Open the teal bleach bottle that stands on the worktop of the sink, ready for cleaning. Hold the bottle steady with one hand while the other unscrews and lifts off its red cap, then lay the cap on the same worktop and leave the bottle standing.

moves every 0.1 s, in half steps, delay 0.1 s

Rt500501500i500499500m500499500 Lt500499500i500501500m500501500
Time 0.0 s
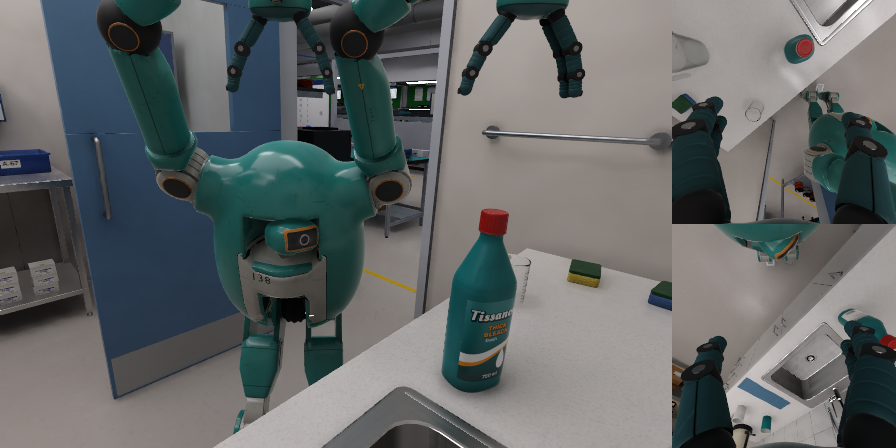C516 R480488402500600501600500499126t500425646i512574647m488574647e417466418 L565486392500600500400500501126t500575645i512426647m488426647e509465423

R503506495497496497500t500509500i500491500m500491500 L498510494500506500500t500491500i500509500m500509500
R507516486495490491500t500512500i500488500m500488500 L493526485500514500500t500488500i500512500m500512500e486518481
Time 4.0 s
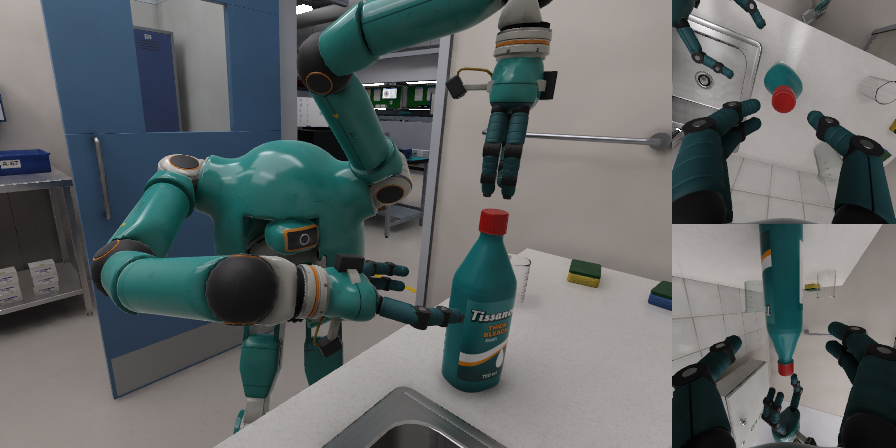C516 R530555361590521539460501592096t500443646i512556646m488556646e421558384 L555517372500600500548500588052t500535645i512466646m488466646e496479413

R503502500t500502500i500498500m500498500 L500500500500502500500
R518504508t500507500i500494500m500494500 L500500500500512500500
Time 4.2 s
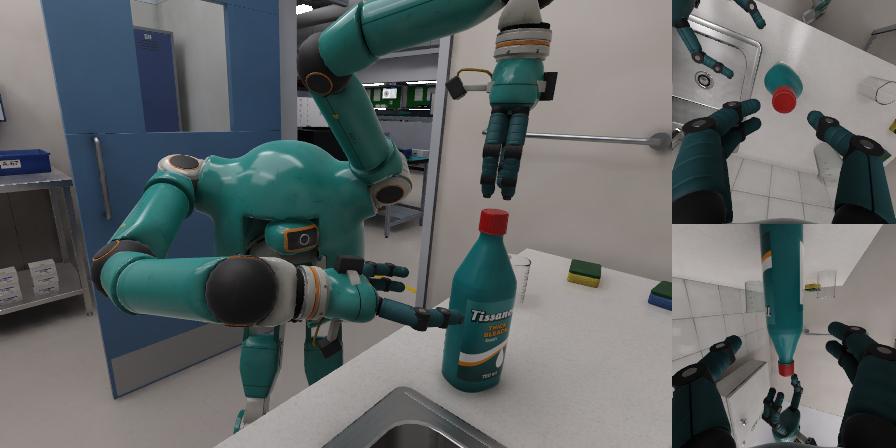C516 R530556361590521539460500592096t500443646i512556646m488556646e421558384 L555517372500600500548500588052t500535645i512466646m488466646e496479413

R536508517t500506500 L500502500500524500500
R554512525t500504500i500494500m500494500 L501506502500536500500
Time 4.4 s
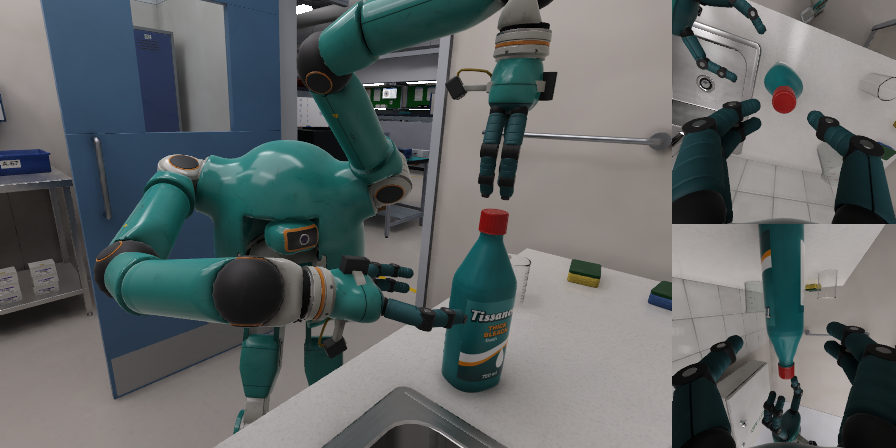C516 R533556362590521539460500592089t500446646i512553646m488553646e422558384 L555517372500600500554500584052t500535645i512466646m488466646e496479413

R565516529503500500500i500494500m500494500 L501508502500544500500e497504497
R572516531t500501500i500494500m500494500 L500506500500548500500e497506497
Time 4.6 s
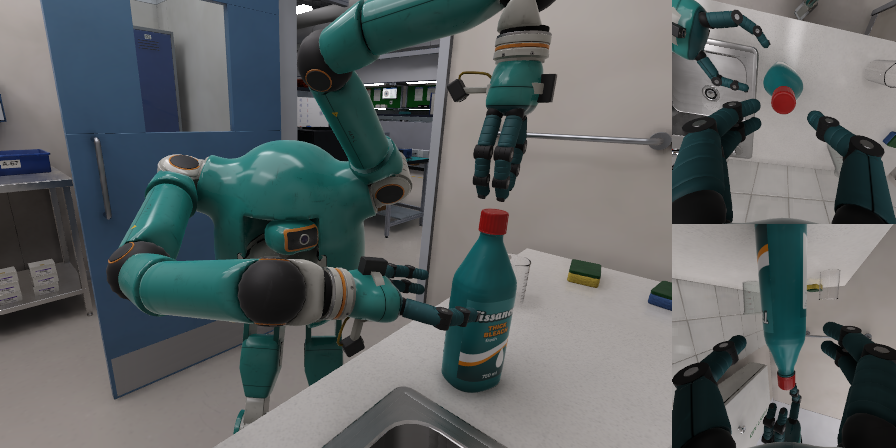C516 R539558365590521539460500592084t500448646i512550646m488550646e426559385 L555518372500600500566500575052t500535645i512466646m488466646e496478414

R567516529500502500500t500502500i500494500m500494500 L499508498500548500500
R551512522t500503500i500494500m500494500 L500506500501548502500e500502497
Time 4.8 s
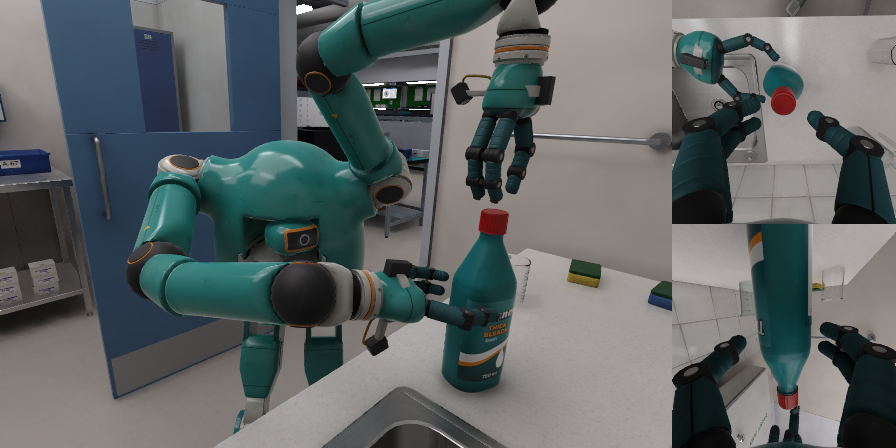C516 R547560369589520540460499592080t500449646i512546646m488546646e432559386 L555519372500600500579500562052t500535645i512466646m488466646e496479413

R533506514t500504500i500495500m500495500 L500504503500548500500
R515504505t500504500i500495500m500495500 L500504500500546500500
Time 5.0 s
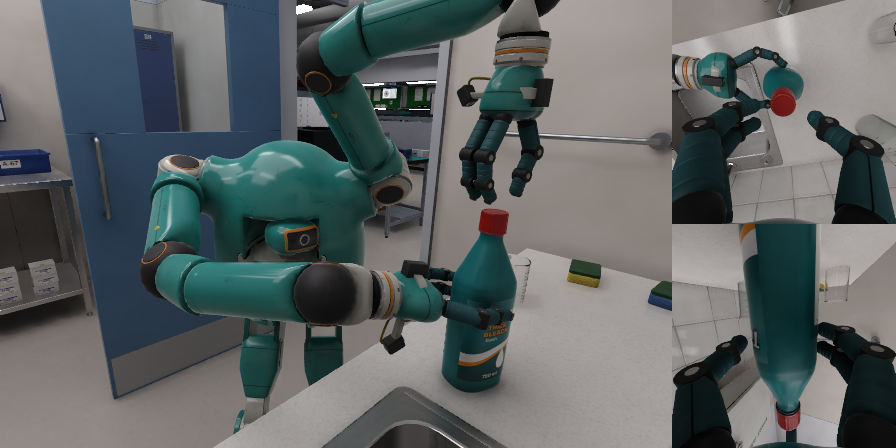C516 R552561371590521539460500592075t500450646i512543646m488543646e437559388 L555519372500600500589500546052t500535645i512466646m488466646e496479413

R504502502t500504500i500499500m500499500 L500504500500546500500e500502497
Rt500504500 L500502500500548500500e498510491
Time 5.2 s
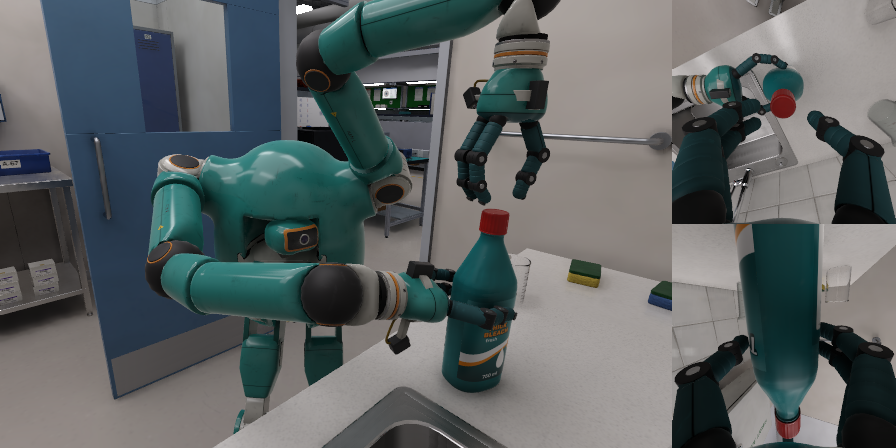C516 R553561371590521539460499592072t500453646i512541646m488542646e439559388 L555520372500600500596500529052t500535645i512466646m488466646e496478414

Rt500504500m500501500 L499502498500548500500
Rt500505500 L500500500500542500500
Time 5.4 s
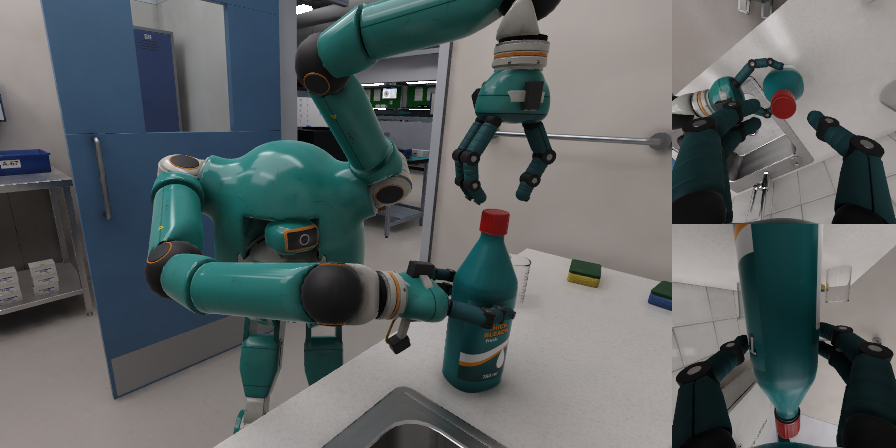C516 R554561371590521539460499592070t500455646i512542646m488542646e439559388 L555520372500600500599500511052t500535645i512466646m488466646e495479413

Rt500505500 L501498502500534500500
Rt500505500 L500500500500526500500
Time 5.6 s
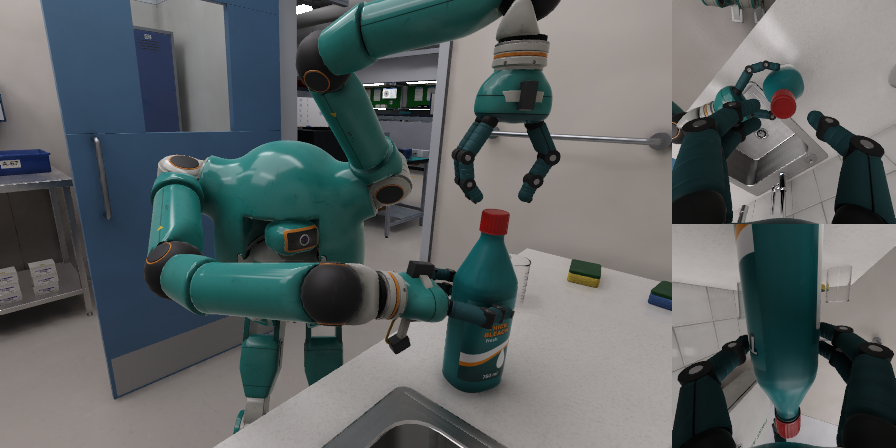C516 R554561371590521539460500592068t500457646i512542646m488542646e438559388 L555520372500600500600500496052t500535645i512466646m488466646e496478414

Rt500512498i500490499m500490499 L499500498500518500500
Rt500526494i500478497m500479497 L499500498500510500500
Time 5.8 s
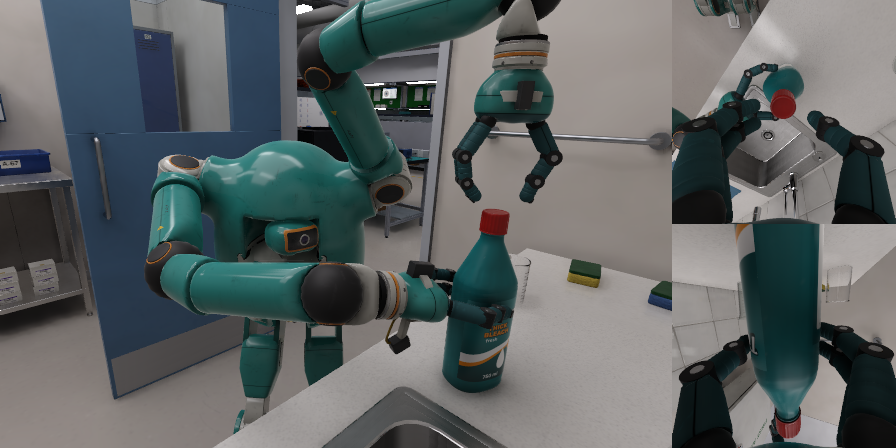C516 R554561371590521539461499592067t500458646i512542646m488543646e438559388 L555520372500600500599500487052t500535645i512466646m488466646e496477415

Rt500536489i500469494m500470494
Ri500471494
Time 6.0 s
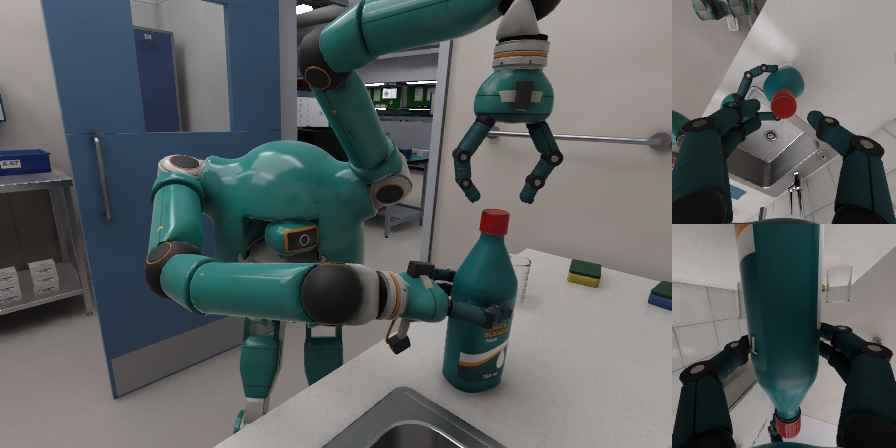C516 R554561371590521539460499592063t500460645i512540646m488541646e439559388 L555520372500600500599500484052t500535645i512466646m488466646e496477415

Rt500537488i500469493m500470493
hold
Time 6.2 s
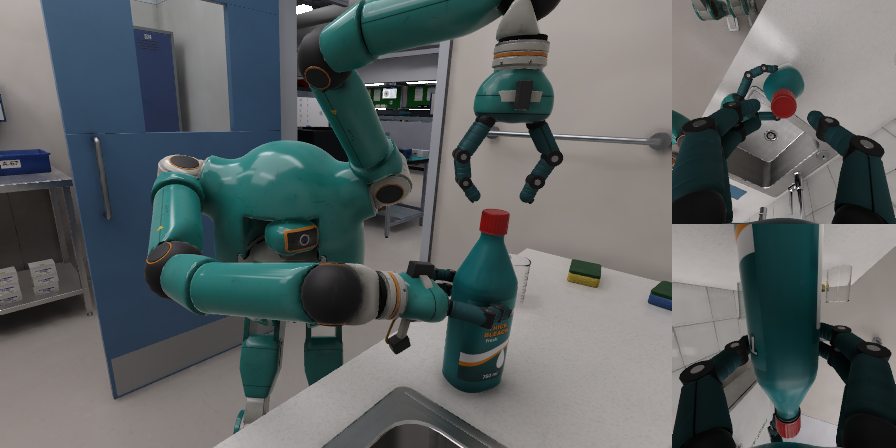C516 R554561371590521539460499592062t500460645i512540646m488540646e439559388 L555520372500600500599500484052t500535645i512466646m488466646e496477415

hold
L500514500t500495500i500504500m500504500
